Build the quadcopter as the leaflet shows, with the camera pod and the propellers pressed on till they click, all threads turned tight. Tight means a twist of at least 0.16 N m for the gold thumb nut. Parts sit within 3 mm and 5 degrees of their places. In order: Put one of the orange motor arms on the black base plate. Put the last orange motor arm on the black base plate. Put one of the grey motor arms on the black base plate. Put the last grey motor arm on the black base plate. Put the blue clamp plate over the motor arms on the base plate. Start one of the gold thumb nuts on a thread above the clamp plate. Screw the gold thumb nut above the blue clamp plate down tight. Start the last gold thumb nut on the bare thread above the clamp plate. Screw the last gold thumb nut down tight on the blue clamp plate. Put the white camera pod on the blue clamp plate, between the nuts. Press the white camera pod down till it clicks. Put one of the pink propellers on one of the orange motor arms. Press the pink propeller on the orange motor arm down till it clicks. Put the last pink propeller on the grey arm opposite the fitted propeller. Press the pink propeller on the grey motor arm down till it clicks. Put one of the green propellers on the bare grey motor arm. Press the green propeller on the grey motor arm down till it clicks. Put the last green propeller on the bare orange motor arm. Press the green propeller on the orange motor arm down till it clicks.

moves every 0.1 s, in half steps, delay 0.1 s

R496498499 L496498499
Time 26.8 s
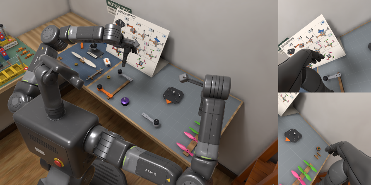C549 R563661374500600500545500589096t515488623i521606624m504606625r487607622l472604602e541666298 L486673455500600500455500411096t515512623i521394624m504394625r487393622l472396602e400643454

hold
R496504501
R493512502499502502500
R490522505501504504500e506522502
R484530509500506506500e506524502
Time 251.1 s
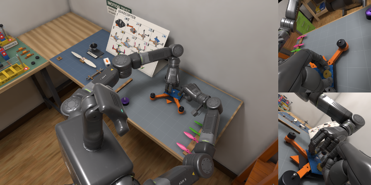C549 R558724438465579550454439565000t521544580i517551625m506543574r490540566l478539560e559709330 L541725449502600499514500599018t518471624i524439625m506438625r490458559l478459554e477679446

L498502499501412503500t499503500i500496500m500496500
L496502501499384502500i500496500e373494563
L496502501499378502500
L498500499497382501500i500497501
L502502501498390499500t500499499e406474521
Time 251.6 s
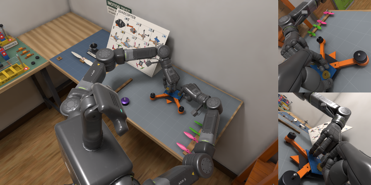C549 R558724438466579550454439565000t521544580i517551625m506543574r490540566l478539560e559708330 L541724449500600500439500579024t517474624i524434625m507435624r490458559l478459554e456678456

L503504499500400500500t500499500i500501500
L501504498500410500500e451454502
L500502500500418500500
Ri500499499 L499500502500420500500i500499500
L500502500500420500500
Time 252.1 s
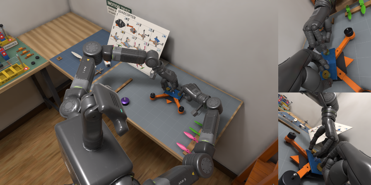C549 R558724438465579550454439565000t521544580i517551625m506543574r490540566l478539560e559708330 L541725449500600500400500504024t517473624i524435625m506434625r490458559l478459554e440667459

L501502498500420500500e511478493
L500500500499418502500
L502500501497408501500
L502500501500400500500
L504500499500388500500t506497500i500498501e584476476
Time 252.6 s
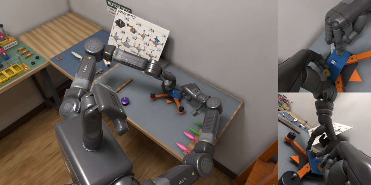C549 R558723438466579550454439565000t521544580i517550625m506543574r490540566l478539560e559708330 L540725449500600500424500435025t510475624i524435625m506434625r490458559l478459554e447662456

L505500497500382500500t510497500
Ri500501500 L506500494499378502500t514497500e610484455
L504502495499380502500i500499500e607494452
L501502498499416502500t501500500
L498502499499462502500t498501500
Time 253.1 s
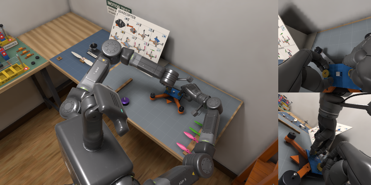C549 R558724438465579550454439565000t521544580i517551626m506543574r490540566l478539560e559708330 L541725448501600500502500400023t520472624i524434626m506434625r490458559l478459554e466659449

Ri500499499 Lt497501500
hold
Ri500499499
Ri500499499 Li501500500
L497502503
Lt498496501i500506500m500504501r500501507l500502506
Lt498496500i499505500
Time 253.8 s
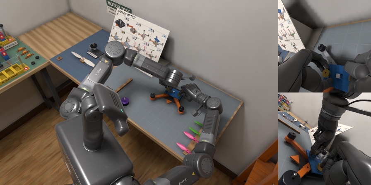C549 R558724438465579550454439565000t521544580i517551625m506543574r490540566l478539560e559709330 L541725449500600500511500401024t517473624i525434625m506434625r490458559l478459554e470659447

Lt498495500m500505500
Ri500498499 L497502503t499492497i499505498m500504498r500500501
Lt502475490i498513495m499511494r500500498l501500498
Lt504463482i497519492m499517491r500500497
L499500502500522500500t503466484i497517493m499515492r500500497l501499497
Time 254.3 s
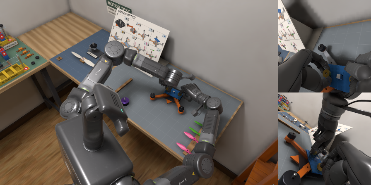C549 R558724438465579550454439565000t521544580i517551625m506543574r490540566l478539560e559709330 L541725449501600500511500401014t516468624i524440625m506439624r490460565l478461559e469659447

Ri500498499 L499500502500568500500t502468485m499514493r500500497l501499497
Ri500498499 L499500504500610500500t501471487i496515494m499513494r500500497e408500543
Ri500498499 L497500501500628500500t501474489i496513495m500511495r500500497l500500498
Ri500498499 L497500501500624500500t500477491i497512496m501508497r500500497l500500498e399518538
Ri500498499 L497500501501614498500t497481493i498510497m501506498l500500498e412518529
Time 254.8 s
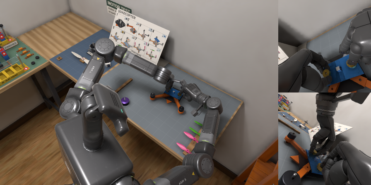C549 R558724438465579550454439565000t521544580i517551625m506543574r490540566l478539560e559708330 L541725449500600500442500418012t519467624i523439625m505441624r490460560l479460554e450661455

L500500500499604497500t496488496i499508498m501502499r500500498e432514519
Ri500499499 L503500499499572497500t499495499i500504499m500500499r500500499
L503500499501536498500t500501500i500501499m499499500r500500501l500500501
L501500496500510500500t500502500i500500499m499498500
Lt499502500i499499500m500497501
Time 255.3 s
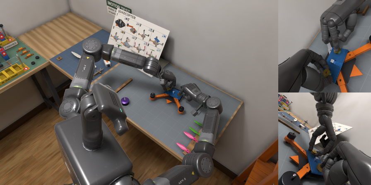C549 R558723438465579550454439565000t521544580i517550625m506543574r490540566l478539560e559708330 L540725449501600500406501467014t520468624i524437625m505441624r491460559l479460553e441663458

Ri500500499 Lt499502500i499498500m500497500
Lt500504500i500496500m500495500
L502500501i500496500
Lm501497500
Lt500501500m501500500
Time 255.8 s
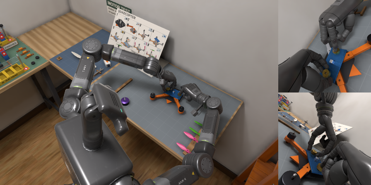C549 R558724438465579550454439565000t521544580i517551625m506543574r490540566l478539560e559708330 L540725449501600500406501467022t519472624i523433625m505436624r491460559l479460554e441663458

Lm500501500
hold
hold
L500500500500460500500
L500500500499422502500
L503500499499394502500
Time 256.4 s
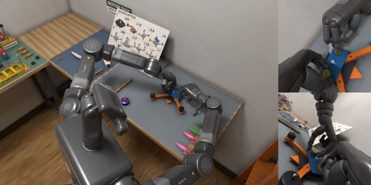C549 R558724438465579550454439565000t521544580i517550625m506543574r490540566l478539560e559708330 L540725449500600499412500452023t519473624i523432625m505436624r491460559l479460554e442663457

Ri500500499 L502500501500382500500
L502502501500372500500e608482461
L500502500501370503500
L500500500501396503500t496497501i501504501m501502502r499500507l500501506
L499500497501444503500
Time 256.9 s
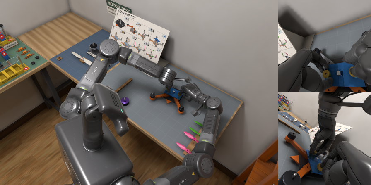C549 R558724438465579550454439565000t521544580i517551625m506543574r490540566l478539560e559709330 L541725449501600500496500400023t519473624i523433625m505436624r491460560l479460554e464659450

Ri500499499 L497502501499482502500i500505500m501503501r500500505
Ri500499499 L497502501m500501499
Ri500499499 Lt501487496i499508497m500507497r500500499l501500499
Ri500499499 Lt502477492i499512496m500511495r500500497l501500497
Ri500499499 L499502502500526500500t502474490i498513496m499512495e480492508
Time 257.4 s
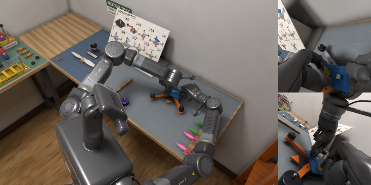C549 R558724438465579550454439565000t521544580i517551625m506543574r490540566l478539560e559709330 L541725449500600500511500401014t516468624i524439625m506440625r490460565l479461558e470660447

Ri500499499 L499500502500574500500t502474490i498513496m499512495r500500497l501500497
Ri500499499 L499500502500612500500t502476490r500500497
L497502501500628500500t501478491i498511496m500509496r500500497l501500498e392514546
L500500500501626498500t497483494i498508497m501505498r500500497l500500498
Ri500499499 L501500498499612497500t492490497i499505498m501500500r500500497l500500498e415516526
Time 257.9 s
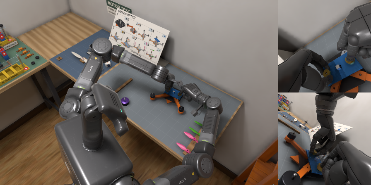C549 R558724438466579550454439565000t521544580i517551625m506543574r490540566l478539560e559708330 L540725449500600500440500420010t522466623i524439625m505444624r490460561l480461555e454660454

L503500499499600497500t492492498e439512518
L503500497501568498500t497496499i500503499r500499500
L503500497501534498500t501500500i500501500m499500500r500500502l500500501
L504500495t500500499i499500500m500499500
Lt499501500i500499500m500497500
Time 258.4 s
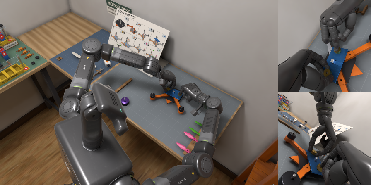C549 R558723438465579550454439565000t521544580i517550625m506543574r490540566l478539560e559708330 L540725450501600500406501467012t524468624i523437625m505444624r491460560l479461554e441663458

Ri500501500 Lt498502500i500498500m500496500
Lt499504500i500496500m500494500
Lt499504500m500496500
Lt500502500i500497500
Lm500499500
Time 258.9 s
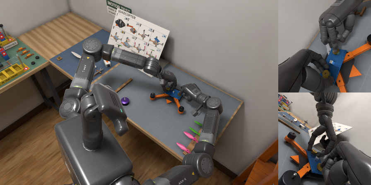C549 R558724438465579550454439565000t521544580i517551625m506543574r490540566l478539560e559708330 L541725449501600500405501467022t522472624i523433625m505437624r491460561l479461554e441663458

Lt500499500m500501500
hold
Ri500499499
Ri500499499
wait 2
L500500500499460502500
L500500500499420502500
L501502498499394502500i500501500
L502502501500380500500
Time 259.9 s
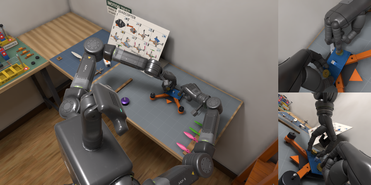C549 R558724438465579550454439565000t521544580i517551625m506543574r490540566l478539560e559708330 L541725449500600500417500445021t522471624i523432625m505438624r491460561l479461554e445661456

L501502503500372500500e608484461
L499500502499368502500
L498500499501398503500t493498500i500504500m501502501r499499506l500500505
L499500497501444503500
Lt494498501i500504500m501499501
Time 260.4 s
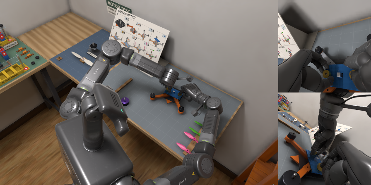C549 R558724438465579550454439565000t521544580i517551625m506543574r490540566l478539560e559709330 L541725449501600500503500400019t521471624i523435625m505438624r490460562l479461556e468659448

Lt498497501i500503500m501498500r500500501
Lt499501500i500499500m500501500
Ri500499499 Lt500488496i499506498m500508497r500500498l500500499
Ri500499499 Lt502477491i498512496m499513495r500500497l501500497
Ri500499499 Lt502475490i498513495m499512494r500500497
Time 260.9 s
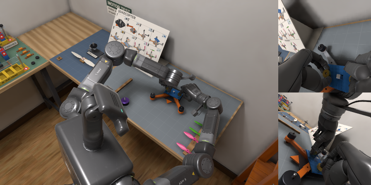C549 R558724438465579550454439565000t521544580i517551625m506543574r490540566l478539560e559708330 L541725449500600500511500401013t516467624i523439625m506440625r490460564l479461558e470660447

Ri500499499 L499500502500526500500t502475490i498513496m500512495r500500497l501499497e478492509
Ri500499499 L499500502500574500500t502477491i498512496r500500497
Ri500499499 L499500502498612499500t502476490m500512495r500500497l500499498e405502544
Ri500499499 L502500501498628499500t499476491m499510496r500500497l500500498
Ri500499499 L503500499501624498500t494481493i499510497m500506498l500500498e399520538
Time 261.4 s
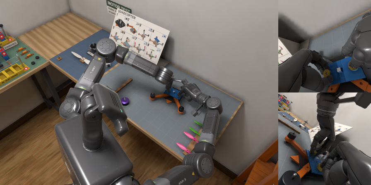C549 R558724438466579550454439565000t521544580i517551625m506543574r490540566l478539560e559708330 L540725449500600499459499409011t523467623i523439625m506443624r490460560l479460554e460659451

L501500498501612498500t490487496i500507498m500503499r500499497l500499498e417516527
L498500499501598498500t493492498i500504499m501503499r500500498l500500498e437512517
L500500500501568498500t495497499i499502499m500502499r500501500l501500500
L503500499499532497500t500500499i499500500m500500499r500501502l500501501
Lt500501500i499500500m500499500
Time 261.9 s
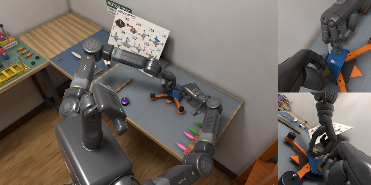C549 R558723438466579550454439565000t521544580i517550625m506543574r490540566l478539560e559708330 L540725449501600500406501465011t524466624i524438625m505442625r490460558l479460552e442663457

Lt500501500i500499500m500499500l500500501
Ri500500499 Lt500501500i500498500m500498500
Lt499504500i500495500m500495500
Lt495505500i500495500m501493500r500500503l501501502
Lt493504500i501496500l501502503
Lr500499503
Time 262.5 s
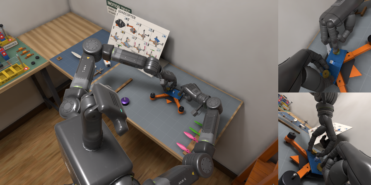C549 R558724438465579550454439565000t521544580i517551625m506543574r490540566l478539560e559708330 L541725449501600500406501467023t521472624i523433625m506434625r490460561l479461555e441663458

Lt496501500r500499504l500500502
Ll500500502
Lt498501501l500499503
Lt499497500i499502500m500501500l500499502
Lt500492498i499504499m500504499r500500498l500499499
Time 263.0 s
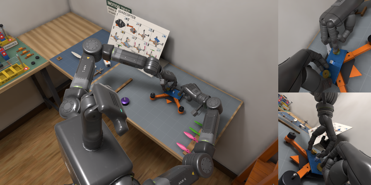C549 R558724438465579550454439565000t521544580i517551625m506543574r490540566l478539560e559708330 L541725449501600500406501467025t516473624i524432625m506432625r490459566l479462558e441663458

Lt499501500i500500501m500500501r500500501l500500501
L500500500500490500500t499504501i500498501m500499501r500500501l500500501
L500500500500460500500t499505501
L500502500499432502500t499502501i500499500e538478487
L501502498499418502500
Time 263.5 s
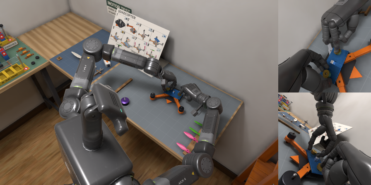C549 R558724438465579550454439565000t521544580i517551625m506543574r490540566l478539560e559708330 L541725449501600500410501457025t515473624i523433626m506433626r490459566l478461560e442663457

L500502500500428500500t500495500i500506500m500505500
L500502500500458500500t501493500
L500502500500484500500i500506500m500505500
Ri500499499 Lt503483495i499508497m500507497r500500499l501500499
L500502500502512501500t505469486i498515493m499514492r500500497l501500497
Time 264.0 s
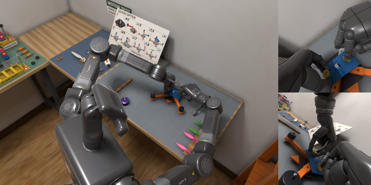C549 R558724438465579550454439565000t521544580i517551625m506543574r490540566l478539560e559708330 L541725449501600500439500421017t514469625i524438626m506438626r490459566l478461560e451659454

L499502502502542501500t505467485i497516493m499515492e472504507
Ri500499499 L501500503500568500500t503475490i498513496m500512495r500500497l501500497
Ri500499499 L501500503500580500500t501479492i498511496m501509496r500500497
Ri500499499 L502500501501574498500t499481493i499510497m501507497r500500497l500500498
L503500499501544498500t494488496i499506498m501502499r500500497l500500498
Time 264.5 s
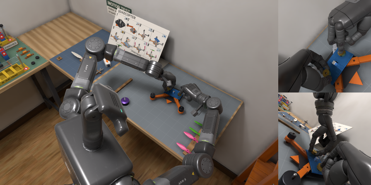C549 R558724438466579550454439565000t521544580i517550625m506543574r490540566l478539560e559708330 L540725449500600500411500455011t520466624i524439625m505441624r490460562l480461556e442662457

Lt491492497i499505499m501500500r500500497l500500498
L503500499500504500500t490491497i499506498m500502499l500499498
Lt492487496i499507498m500505498r500499497l500499498
Ri500499499 Lt494485495m500507498
Ri500499499 Lt495486496i499505499m500506498
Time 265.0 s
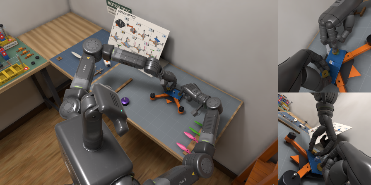C549 R558724438465579550454439565000t521544580i517551625m506543574r490540566l478539560e559708330 L541725448501600500406501467012t517467624i523441625m506439625r491459557l479460552e441663457

Ri500499499 Lt498494498i500502499m500503499r500500501
Ri500499499 Lt500501500i500499500m500499500r500501501l500500501
Ri500499499 Lt500502500i500498500
Ri500499499 Lt499502500i500498500m500498500
Ri500499499 Lt499502500i500498500m500497500
Lt498504500i500496500m500496500
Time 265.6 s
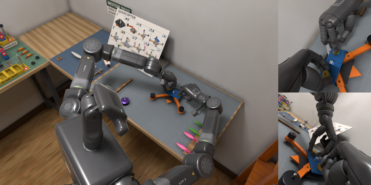C549 R558724438465579550454439565000t521544580i517551625m506543574r490540566l478539560e559708330 L541725449501600500406501467016t519469624i524439625m506438625r491460558l478460553e441663457

hold
Lt498504500
hold
hold
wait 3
L498502499499460502500
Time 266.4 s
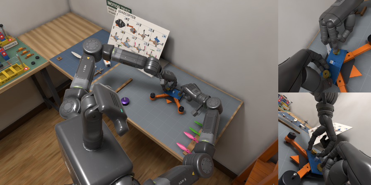C549 R558724438465579550454439565000t521544580i517551625m506543574r490540566l478539560e559708330 L541725449501600500406501467024t517473624i524435625m506434625r491460558l478460553e441663458

L498502499499420502500
Ri500499499 L501500498500394500500
Ri500499499 L502500501500380500500e591478469
L502500501500370500500
Ri500499499 L502500501500368500500t501499500e611492453
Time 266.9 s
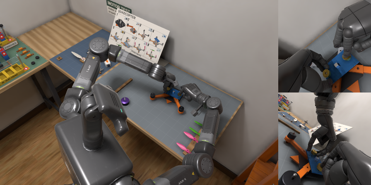C549 R558724438465579550454439565000t521544580i517551625m506543574r490540566l478539560e559708330 L541725449500600499454499411025t516474624i524435625m506434625r491460558l478460553e458659452

L501500498502396501500t499495500i500504500m500504500r499500508l500501507
L501500498502442501500
L498500499t499496500m500505500
Lt500496500i500499500m501500500
Lt501483495i499508498m500508497r500500499l501500499
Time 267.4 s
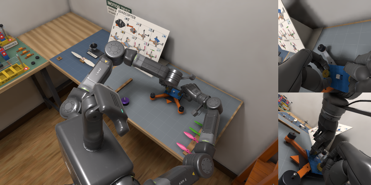C549 R558724438465579550454439565000t521544580i517551625m506543574r490540566l478539560e559709330 L541725449501600500511500401017t515470624i524438625m506437625r490460565l478461559e470659447

Lt503469487i498515495m499514493r500500497l501500497
L499500502500528500500t504467484i497518493m499517492
L499500502500574500500t503471487i497516494m499515493r500500497l501500497e440492528
L499500504500612500500t502479492i498512496m500511496r500500497
L499500502500628500500t499480492m500509496l501500498e393510542
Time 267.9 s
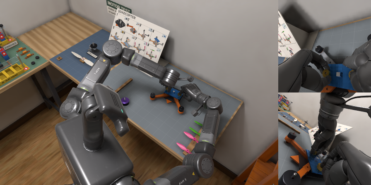C549 R558724438465579550454439565000t521544580i517551625m506543574r490540566l478539560e559708330 L541725449500600500480500402010t519466624i524440625m505441624r490460562l479461556e460659451

Ri500498499 L502500501501624498500t495484494i498509497m501504498r500499497l500500498
L503500497501612498500t489493498i499505499m501499501l500500498e417518527
L500500500501600498500t492496499i499502499m501500500e437514519
L499500502501568498500t495499500i500501500r500501500
L496500505t501501500i501499500m499503499r500501501l500500501
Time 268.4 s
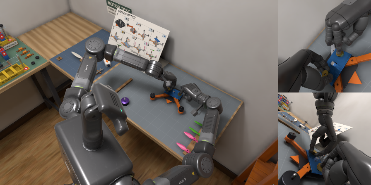C549 R558724438465579550454439565000t521544580i517551625m506543574r490540566l478539560e558708330 L541725448500600500411500455009t522465623i524441625m506439625r490459559l479461553e444662457

L498500506498508499500t501501500i501497501m499502499
L499500504t500501500i500497500m499500499r500500501
Lt500502500i500497500m500499499
Lt499505500i500495500m500496500r500500501l501500501
Lt495506500m501495500r500500502l501500502
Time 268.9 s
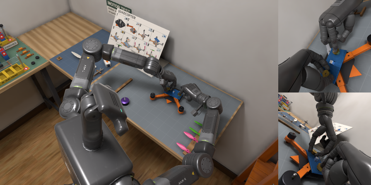C549 R558724438465579550454439565000t521544580i517551625m506543574r490540566l478539560e558708330 L541725449501600500405501468014t524467624i524438625m505439624r490460560l478461554e441663457

Lt493505500i500497500r500499503l500500503
Lt494503500r500499503l500500504
Lt496501501m501499501r500500503l500500502
Lt497501501m501499501l500500502
Lt497501501r500500502
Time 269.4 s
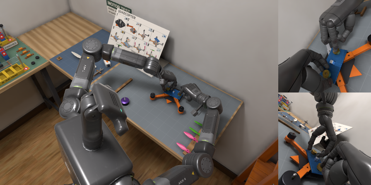C549 R558724438465579550454439565000t521544580i517551625m506543574r490540566l478539560e558708330 L541725449501600500406501467025t517473624i524434625m506433625r490460564l479461559e441663457

Lt497501500i499499500
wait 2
L500502500499468502500
L500502500499436502500e534476488
L501502498500418500500
L501500498502420501500t501497500i500501500m500503500
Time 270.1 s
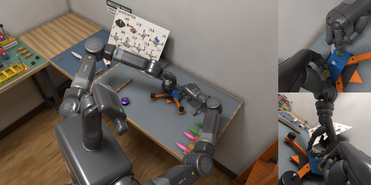C549 R558724438465579550454439565000t521544580i517551625m506543574r490540566l478539560e559708330 L541725449500600499418500443026t513474624i523433625m507433625r490459566l478461560e444661457

L500500500502448501500t502495500i500504500m500505500
L500500500500478500500m500505500
Lt501496500i500504500m500504500
Lt501497500i500504500m500501500
Lt502483494i499507498m499509496r500500499l501500499
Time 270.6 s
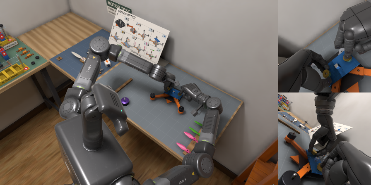C549 R558724438465579550454439565000t521544580i517551625m506543574r490540566l478539560e559708330 L541725449501600500439500421017t515469624i523437625m507438626r490459566l478461560e451659454

L500502500500504500500t504467484i498515494m499517491r500500497l501500497
L500502500500532500500t504470486i498514494m499515492
L502500501500562500500t503478492i498510497m499512495r500500497l501500497e456508513
L502500501500580500500t502477491i498510496m499512495r500500497
L502500501501578498500t500474490i498512496m500512495r500500497l500500498
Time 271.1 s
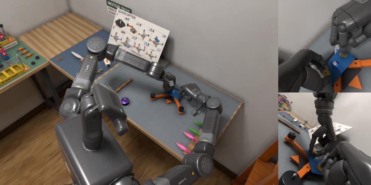C549 R558724438465579550454439565000t521544580i517550625m506543574r490540566l478539560e559708330 L540725449500600500415500447011t519466624i523439625m505441624r490460562l479461556e445660456

Ri500499499 L503500499501550498500t497479492i499510497m500508497r500500497l500500498
L503498497501524498500t493479492r500500497l500500498
L504500495500506500500t491481493i499509497m500505498l500499498
Ri500500499 Lt489486495m501504499r500499497l500499498
Lt489492497i499505498m501501499l500499498
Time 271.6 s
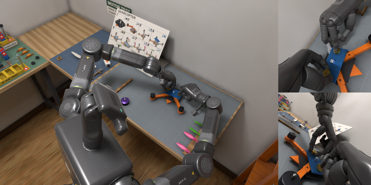C549 R558723438465579550454439565000t521544580i517550625m506543574r490540566l478539560e559708330 L540725449501600500406501467011t522466624i524438625m505442624r491460558l479460553e441663457

Lt495495498i500502499m501501499r500500499l500500499
Lt502499500i500499501m499502499r500501502l500501501
Lt503500500i500498501m499502499
Li500497500m499501499r500500501
L500500500t501501500i500497500m500499500
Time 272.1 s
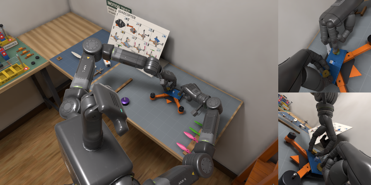C549 R558724438465579550454439565000t521544580i517551625m506543574r490540566l478539560e559708330 L541725449501600500406501467014t521468624i523437625m505440625r491460558l478461553e441663457

Lt501502500i500497500m500498500
Lt498505500i500497500m501494500r500500502l500500503
Lt495506500m501494500r500500504
Lt493506500m501496500r500501504l501501503
Lt494504500l501501503
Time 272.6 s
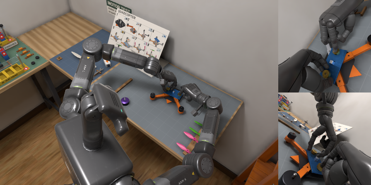C549 R558724438465579550454439565000t521544580i517551625m506543574r490540566l478539560e559708330 L541725449501600500406501467025t518473624i524433625m505433625r491460561l478461555e441663457

Lt495503500m501500500r499500502
Lr499500502
Lt500499500l500500501
Lt502498500r500500502l500500501
hold
L500500500500494500500t501498500r500499501l500499501
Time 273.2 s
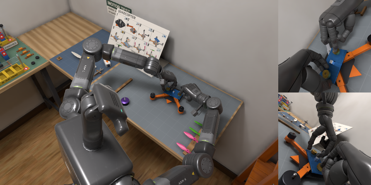C549 R558724438465579550454439565000t521544580i517551625m506543574r490540566l478539560e559708330 L541725449501600500406501467027t514475624i524433625m506433625r490461565l479462559e441663457

L500500500500460500500t501499500r500499501
L500500500499424502500
L501500498499396502500t502496500m500501500
L503500497500382500500t504491498i500503499m500504499r500500498l500500498
L505500497500372500500t506487497i499505499m500505498r500500497l501500497e606484462
